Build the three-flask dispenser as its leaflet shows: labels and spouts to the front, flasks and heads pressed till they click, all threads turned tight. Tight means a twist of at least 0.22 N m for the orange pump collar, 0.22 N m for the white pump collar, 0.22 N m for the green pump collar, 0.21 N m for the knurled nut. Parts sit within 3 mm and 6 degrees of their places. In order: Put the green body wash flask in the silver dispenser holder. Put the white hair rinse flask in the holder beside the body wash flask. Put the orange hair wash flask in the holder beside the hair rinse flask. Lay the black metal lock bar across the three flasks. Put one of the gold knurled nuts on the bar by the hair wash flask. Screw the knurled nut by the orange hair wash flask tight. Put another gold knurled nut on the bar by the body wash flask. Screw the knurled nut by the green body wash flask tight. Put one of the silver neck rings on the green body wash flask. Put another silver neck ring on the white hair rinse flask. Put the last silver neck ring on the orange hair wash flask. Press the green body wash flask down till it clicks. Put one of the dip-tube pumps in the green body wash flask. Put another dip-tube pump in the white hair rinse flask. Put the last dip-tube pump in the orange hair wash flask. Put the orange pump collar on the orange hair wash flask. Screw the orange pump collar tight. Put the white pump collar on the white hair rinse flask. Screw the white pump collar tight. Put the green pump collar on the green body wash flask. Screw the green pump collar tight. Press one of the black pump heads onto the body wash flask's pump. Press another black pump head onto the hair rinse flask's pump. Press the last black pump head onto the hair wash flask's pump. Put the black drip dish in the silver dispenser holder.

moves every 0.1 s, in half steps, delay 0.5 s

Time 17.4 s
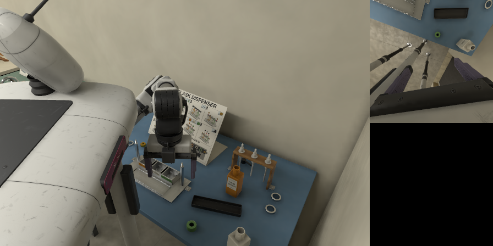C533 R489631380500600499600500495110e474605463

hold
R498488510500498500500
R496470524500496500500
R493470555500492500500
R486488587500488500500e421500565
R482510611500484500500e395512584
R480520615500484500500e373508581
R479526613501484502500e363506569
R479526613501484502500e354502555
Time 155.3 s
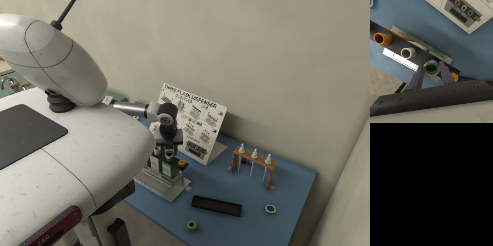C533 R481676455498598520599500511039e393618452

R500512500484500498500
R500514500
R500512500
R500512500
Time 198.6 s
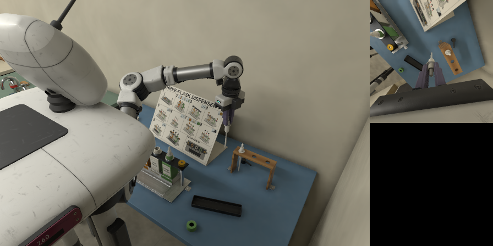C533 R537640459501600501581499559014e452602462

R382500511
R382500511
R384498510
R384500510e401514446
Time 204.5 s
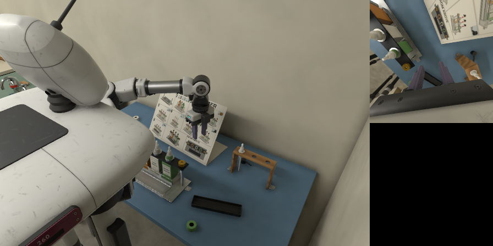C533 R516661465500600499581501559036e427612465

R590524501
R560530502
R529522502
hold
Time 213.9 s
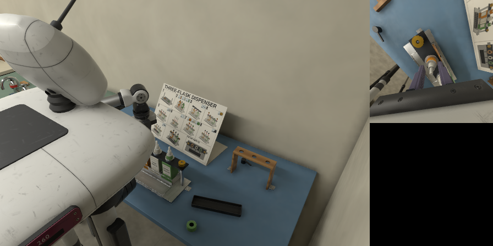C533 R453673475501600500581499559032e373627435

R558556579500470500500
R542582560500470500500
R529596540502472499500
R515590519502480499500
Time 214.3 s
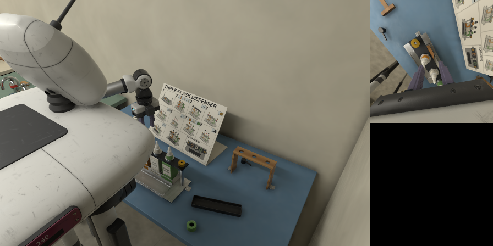C533 R456660480501600501577499563036e378619439

R506566508502488499500
R501536502
hold
hold
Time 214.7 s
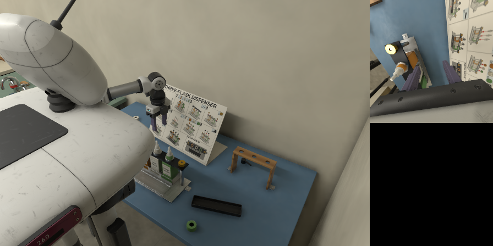C533 R468672497500600500561501579056e391620451

hold
B500501500
B501505500
B502511500
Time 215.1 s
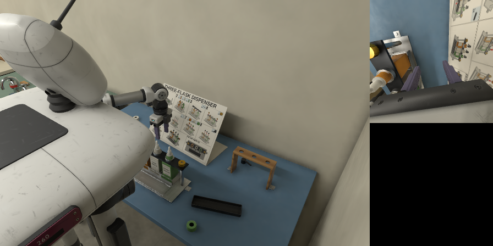C533 R470683498500600500555500584056e392626453

B503518500
B503524500
B504529500
B505533500
B506537500
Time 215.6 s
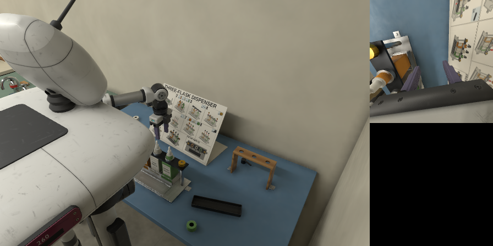C533 R469683499500600501555499584056e391626454

B506540500
B506542500
B507544500
B507545500
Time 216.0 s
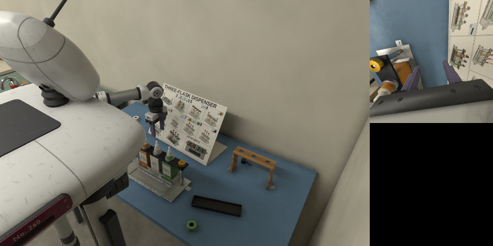C533 R463683505500600501555499584056e385626460

B507545500
B506543500
B506541500
B506538500
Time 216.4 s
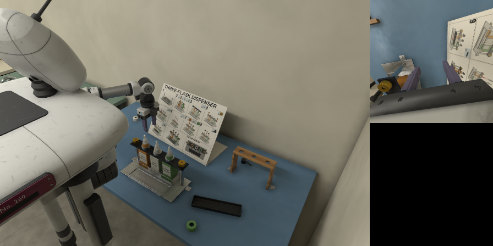C533 R451683517500600501555499584056e373626471

B506535500
B505530501
B504525501
B503520500
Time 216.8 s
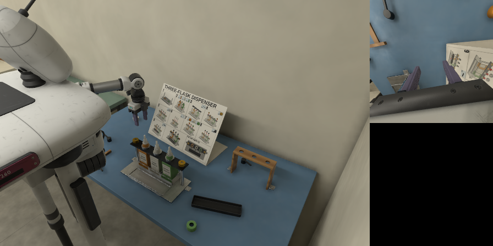C533 R438683530500600500555499584056e360626484

B502514499
B501508500
hold
hold
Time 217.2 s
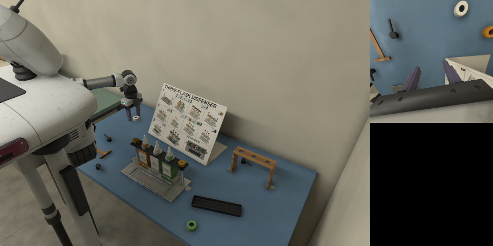C533 R428684540500600500555500584056e350626495

hold
hold
hold
R506478508500494500500
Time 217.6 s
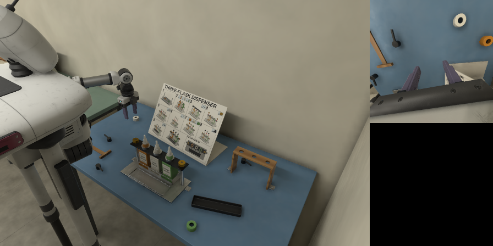C533 R423684545500600500555500584056e345626499

R513456520500488500500
R531444545500478500500
R545446567500468500500
R556454582500464500500
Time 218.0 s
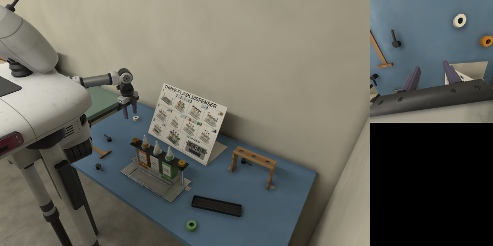C533 R423683544500600501555499584056e345626499

R559462588500462500500
R560466589501462502500
R561466591503462501500
R561468591503464501500
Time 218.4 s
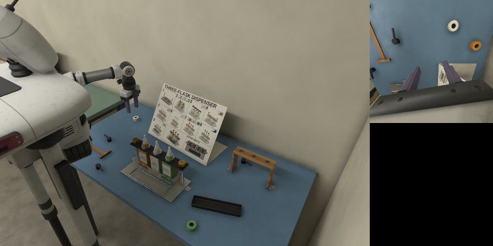C533 R427675551500600500545500589056e350623501

R561474591502464499500
R555500583502466499500
R547532571503470501500
R529572544503480501500
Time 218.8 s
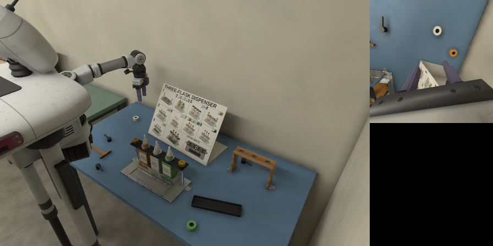C533 R439667568500600499520501598056e368619510

R511600519
R498614505
R498616501
R502614499
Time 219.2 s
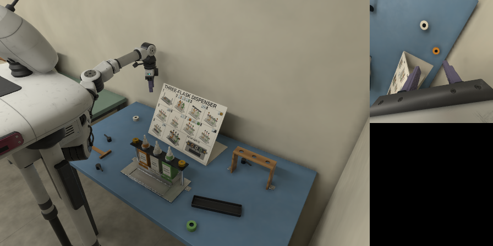C533 R450664586501600499495501600056e393619515

R500610500
R498588501
R500562500
R500532500
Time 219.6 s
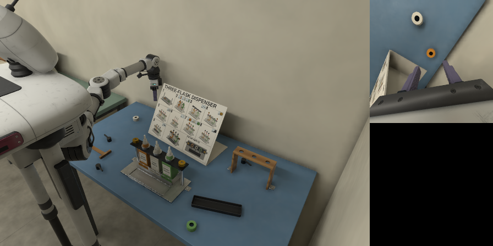C533 R452684590500600500489500599056e400629517

hold
hold
hold
R499514498
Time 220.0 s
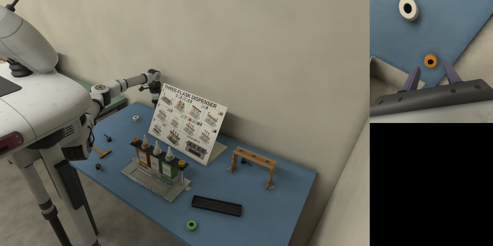C533 R452704590500600500489500599056e398639518

R498530496
R498538496
R501532497
R502520499
hold
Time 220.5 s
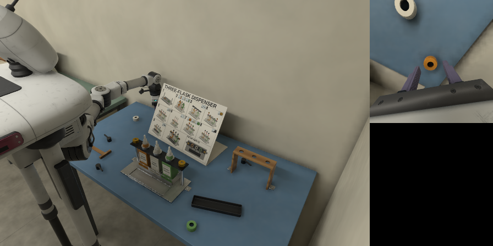C533 R452707590500600500489500599056e398641518

hold
hold
R500500500500500500460
R500500500500500500460
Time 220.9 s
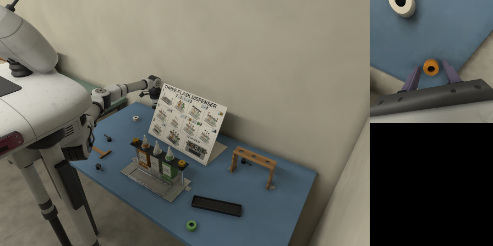C533 R452712589500600500489500599056e398644518

R500500500500500500460
hold
R500500500500500500460
R500500500500500500463
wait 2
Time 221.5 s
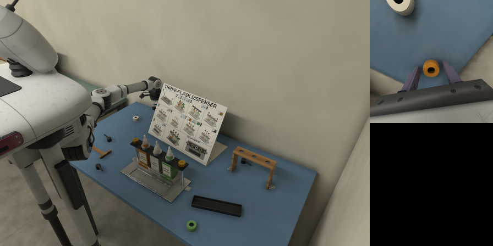C533 R452714589500600500489500599056e398645518

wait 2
R500476500500498500500
R500448500500494500500
R499416498500482500500
R498400495500470500500
R496390491500462500500
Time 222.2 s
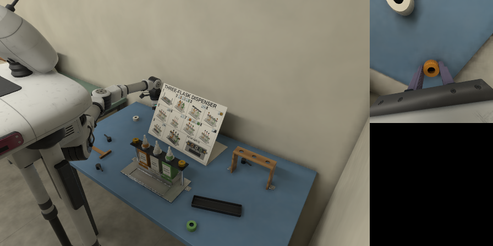C533 R452714589500600500489500599037e398645518

R493392484500460500500
R492394477500460500500
R491396469500462500500
R485400456498462501500
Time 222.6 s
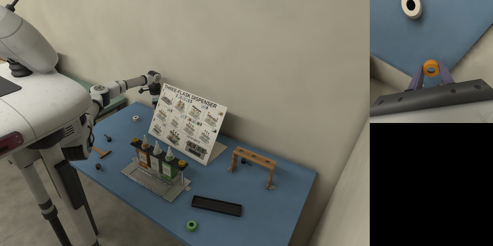C533 R452705589500600500484500599037e397640518

R484408444498462501500
R477424429498462501500
R473442416500462500500
R467464403500462500500
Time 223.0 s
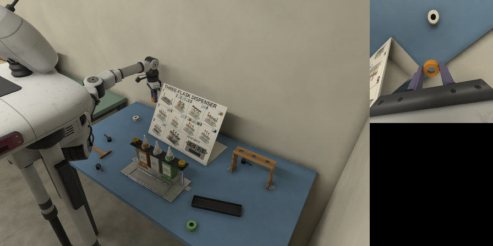C533 R451680585500600501454500589037e393628517

R467482397498462501500
R471494392497460499500
R478500392497460499500e430498472
R481502390498462501500e438504475
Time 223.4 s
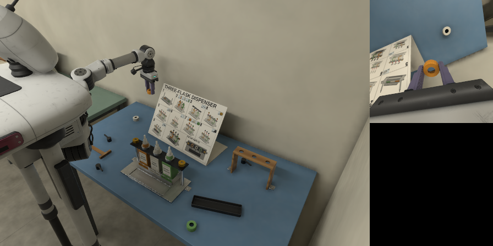C533 R447662573500600501432500574037e384616513

R488502389498462501500e449498475
R494500389498462501500e461506480
R502500387499462498500e468506483
R510502390499462498500e482510493
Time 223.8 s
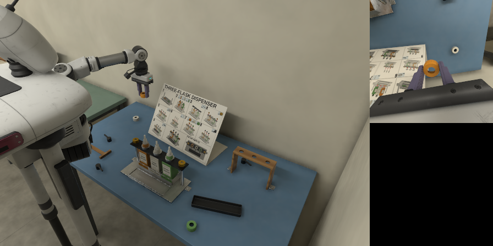C533 R442658555500600501417499555037e367608506

R516500390500462500500e493504499
R522500392498462501500e506500504
R526500392497462499500e518504512
R531500394497460499500e527494512
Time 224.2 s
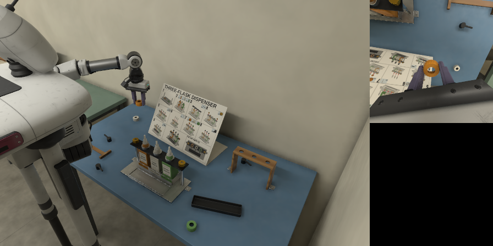C533 R440658529500600501404499528037e356608500

R533502393499462498500e539494518
R533504393500462500500e548498524
R533506398499464498500e558510531
R526514421497474499500e551510525
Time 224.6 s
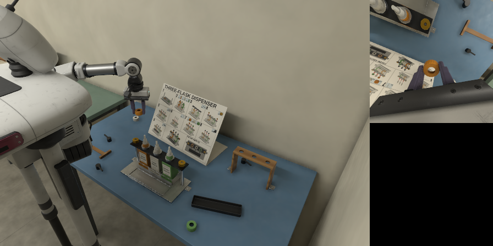C533 R443658507499600501400499501037e354609499

R518520448497484499500e535502515
R508516474e518498505
Re505502502
R502502499
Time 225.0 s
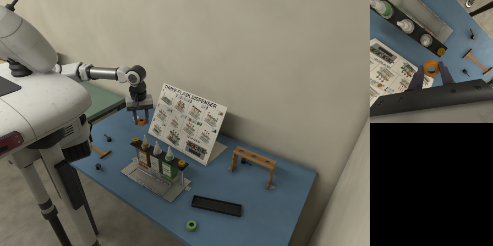C533 R450659486500600501403500474037e361608503

hold
R502502499500500500505
R500516496
R501534493
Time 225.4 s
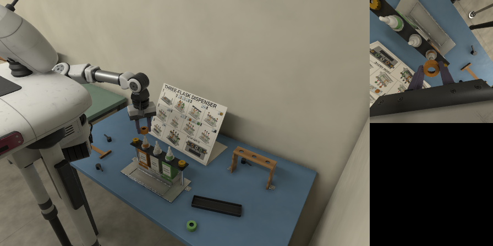C533 R453662476500600500407500464037e369608506

R501548493
R501552497
R499544498
R500532500
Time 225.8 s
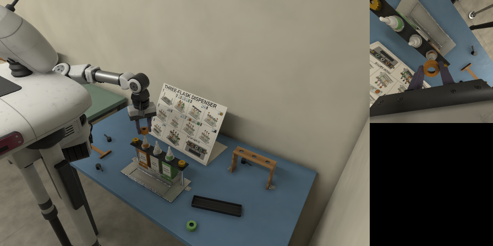C533 R454662476500600500407500464037e369609506

R500524500
R500522500
R500514500
hold
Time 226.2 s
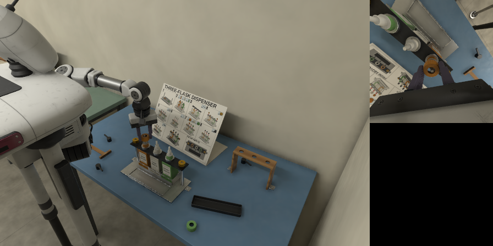C533 R454671475500600500407500464037e370611508

hold
R500506500500508500500
R500506500500522500500
R500508500500548500500
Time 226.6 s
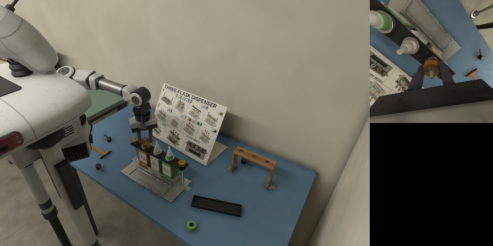C533 R454676475500600500407500464037e371613509

R501508502499572498500e502544514
R501508502499596498500e503552516
R501508502499612498500e503556516
R503508501500618500500e507552516
R502502499500618500500e513552514
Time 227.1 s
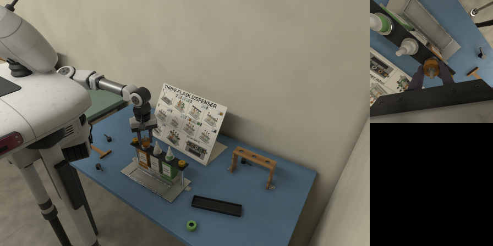C533 R454676475500600500406500467037e371613509

R501502502500620500500
R501502502498620501500
R500502500498620501500e504518505
R502502499500618500500e503508503
